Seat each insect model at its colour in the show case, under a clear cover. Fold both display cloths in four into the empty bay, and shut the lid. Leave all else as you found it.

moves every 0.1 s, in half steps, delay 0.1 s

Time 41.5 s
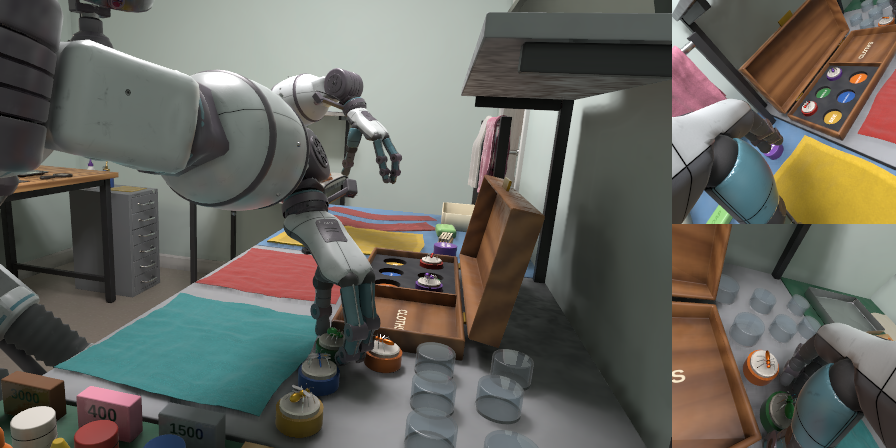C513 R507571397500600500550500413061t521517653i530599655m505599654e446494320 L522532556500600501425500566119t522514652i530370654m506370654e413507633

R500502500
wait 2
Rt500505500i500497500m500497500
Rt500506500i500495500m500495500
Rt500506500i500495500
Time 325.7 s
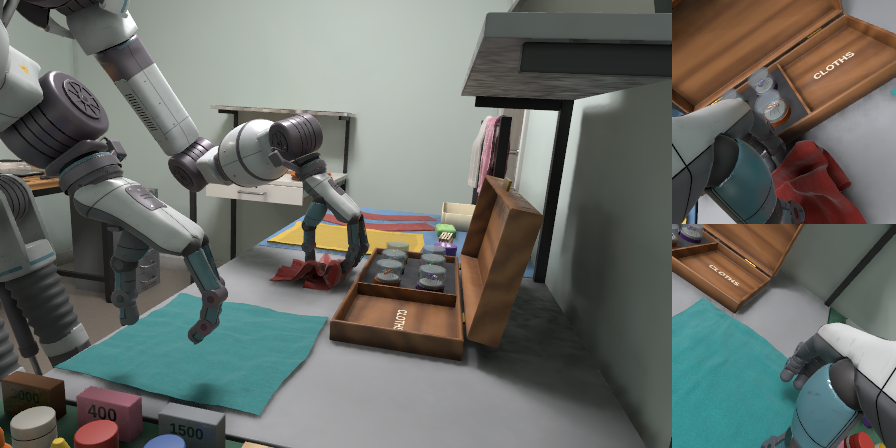C513 R455559380500600500598500481074t521511653i530605655m506606655e379448298 L501568477487599503403486522050t522477654i530407655m505407655e409534566

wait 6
L500496500
L499490502499500497500
L496480502498500492500
L492474502498500489500
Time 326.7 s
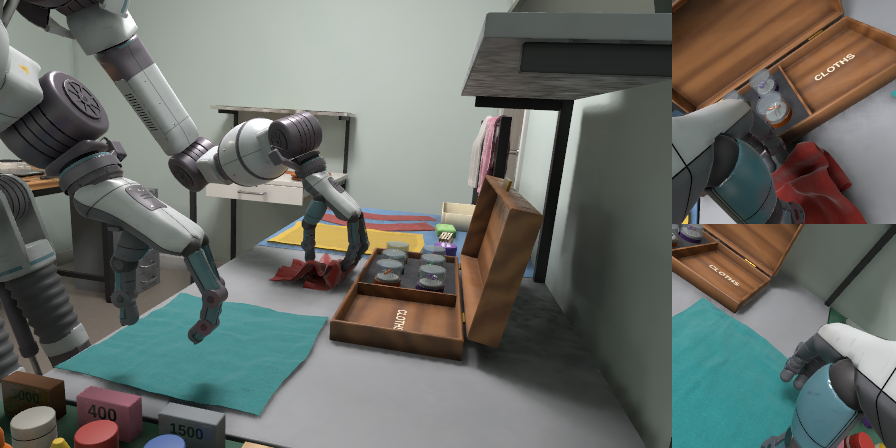C513 R455559380500600500598500481074t521511653i530605655m506606655e379448298 L501566477488599503403488522051t522478654i530407655m505406655e409533566

L486468503498500492500
L483466503499500494500
L482468505499500494500
L481470504499500494500
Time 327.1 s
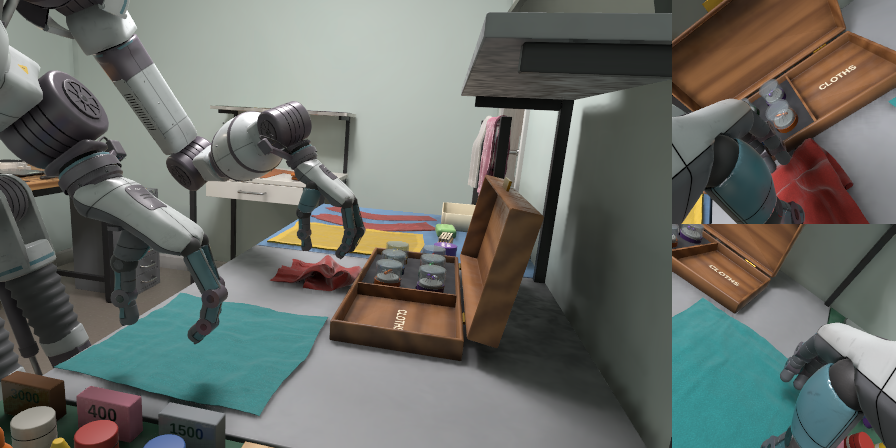C513 R455559380500600500598500481074t521511653i530605655m506606655e378448298 L499560478494600501403494522051t522478654i530407655m505406655e406533569

L477476506498500496500
L473484508499500497500
L467494510499500497500
L465498510
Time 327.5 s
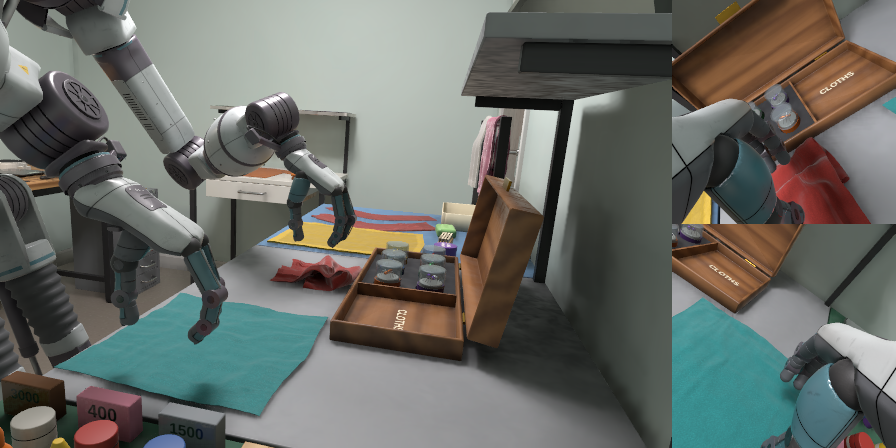C513 R455559380500600500598500481074t521511653i530605655m506606655e379448298 L494556479497600501402497522051t522478654i530407655m505406655e403533572

L465500510
L466498511499500497500
L465502510
L463502512
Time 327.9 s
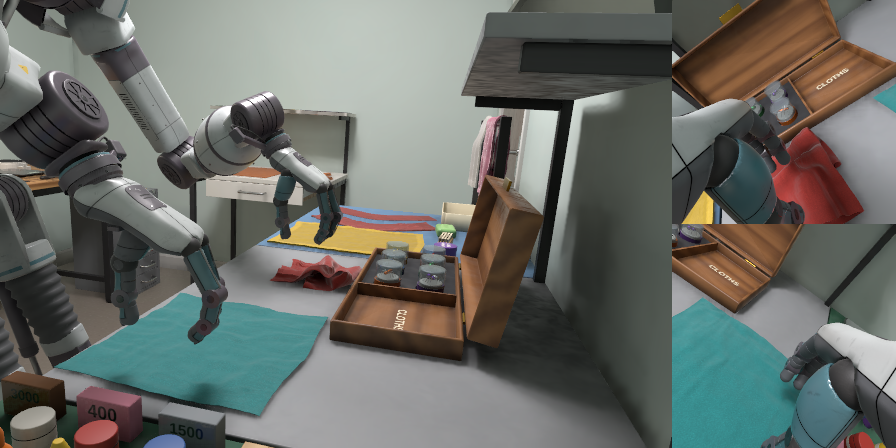C513 R455559380500600500598500481074t521511653i530605655m506606655e378448298 L487556481499600500402499522051t522478654i530407655m505406655e398534576

L466500511
L467500510500500500500e478494522
L474500507e482496519
L479500506501500498500e486496514
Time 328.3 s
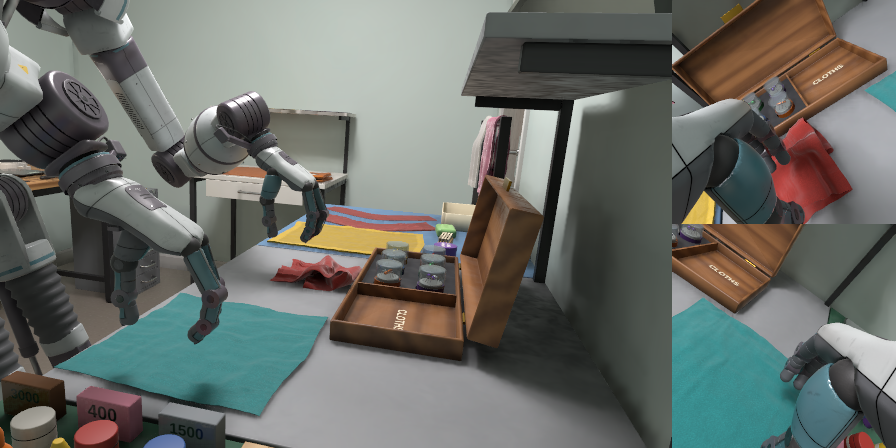C513 R455559380500600500598500481074t521511653i530605655m506606655e378448298 L480556483500600500402500522051t522478654i530407655m505406655e392533579

L489502505e491500506
L497500501500500500500e498500503
hold
hold
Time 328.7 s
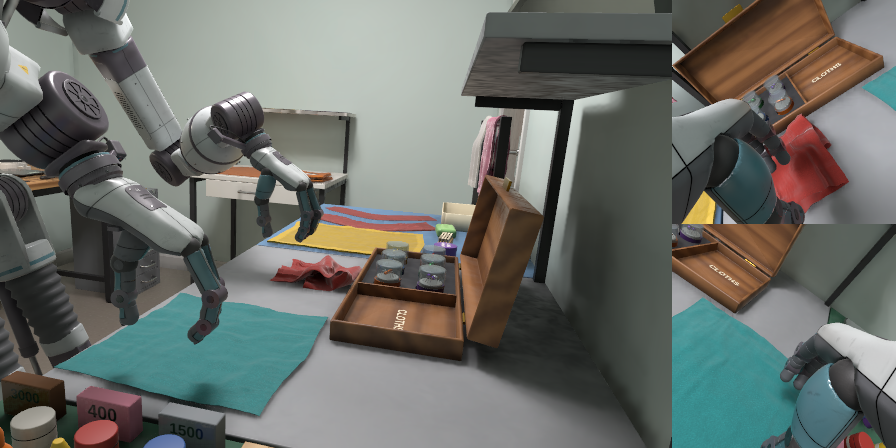C513 R455559380500600500598500481074t521511653i530605655m506606655e379448298 L478556483500600500402500522051t522478654i530407655m505406655e390533581

L500498500
L503502499t500498500i500502500m500502500
L508508498
L517518497
L527528496
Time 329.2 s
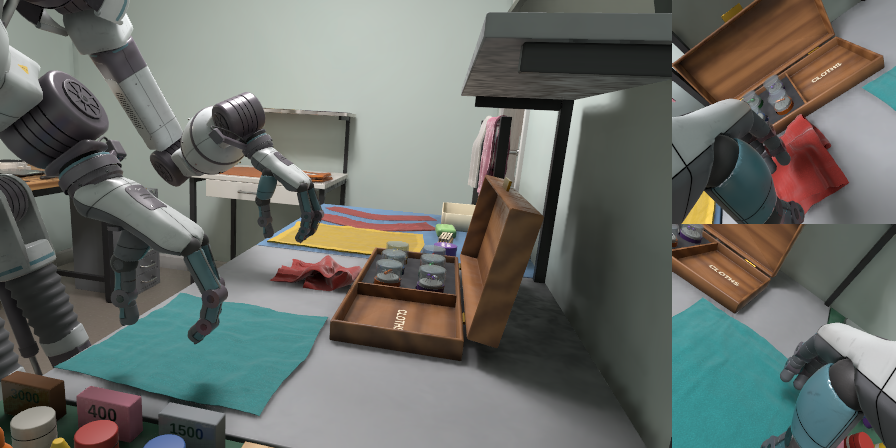C513 R455559380500600500598500481074t521511653i530605655m506606655e379448298 L479556483500600500402500522048t522476654i530408655m505408655e391533581

L532536495
L535538494
L533534493
L526528493
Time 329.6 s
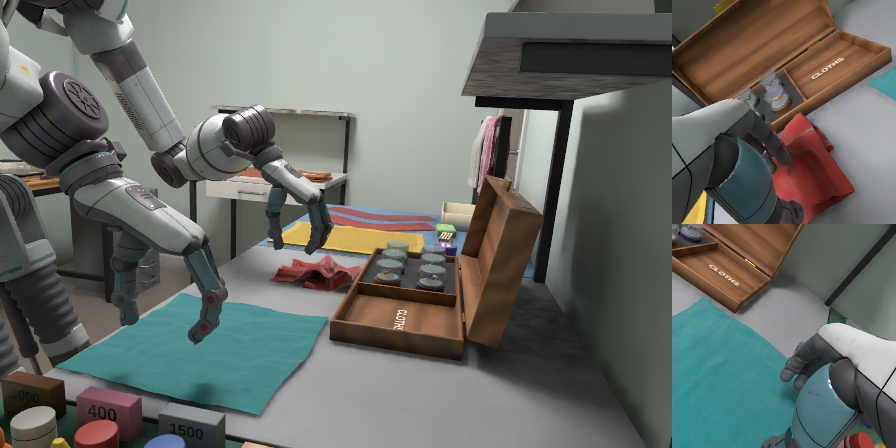C513 R455559380500600500598500481074t521511653i530605655m506606655e379448298 L485563482500600500402499522047t522476654i530409655m505408655e392534578

L517522497
L507522500
L502524501
L498526499
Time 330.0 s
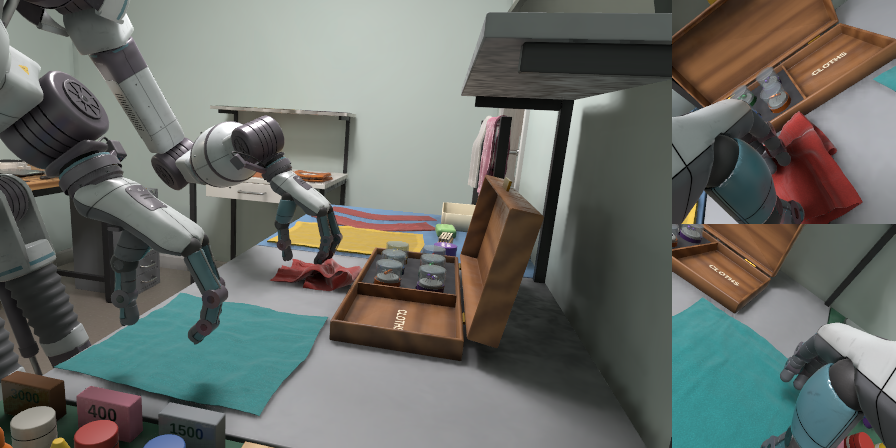C513 R455559380500600500598500481074t521511653i530605655m506606655e379448298 L489568482500600500402500522047t522476654i530409655m505408655e393535577

L500522500
L500518500
L500512500
L500510500
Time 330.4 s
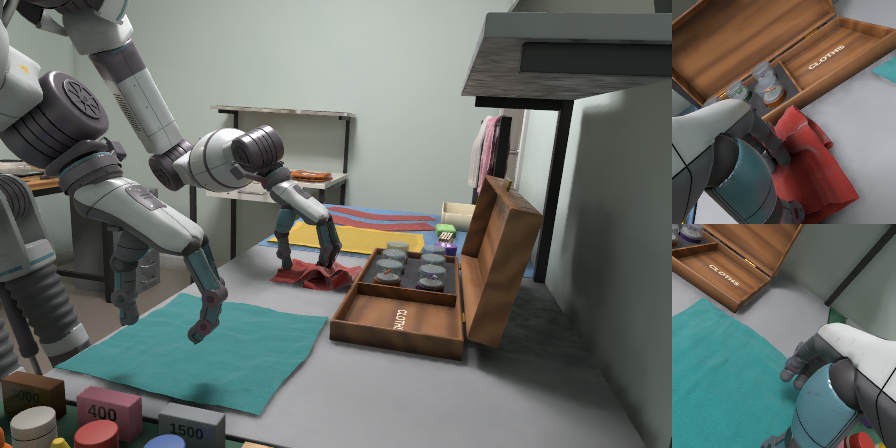C513 R455559380500600500598500481074t521511653i530605655m506606655e379448298 L489572482500600500402500522047t522476654i530409655m505408655e391536576

L500508500
L500508500
L500510500
Lm501500500
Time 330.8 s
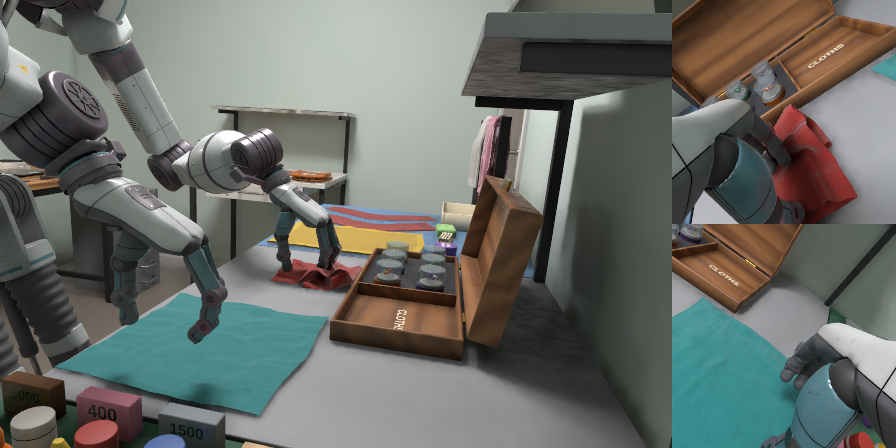C513 R455559380500600500598500481074t521511653i530605655m506606655e379448298 L489573481500600500402500522046t522476654i530409655m505409655e391536576

Lm501499500
hold
Lt499499499i500499500
Lt499498499i500501500
Lt500494499i500504500m500503500
Lt500496500m500504500
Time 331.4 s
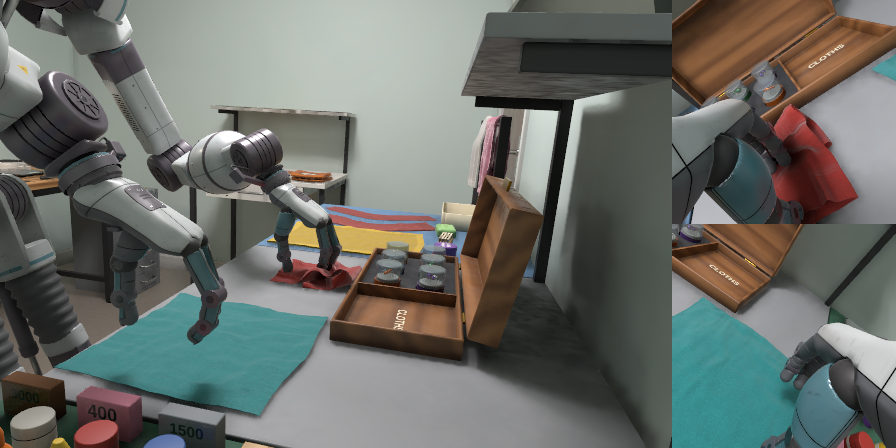C513 R455559380500600500598500481074t521511653i530605655m506606655e379448298 L489573481501600500402501522045t521475653i530410654m506409654e391536576

Lt500496500i500504500
Lt500497500i500504500m500503500
Lt500497500i500504500m500503501
Lt500497500i500504500m500503501
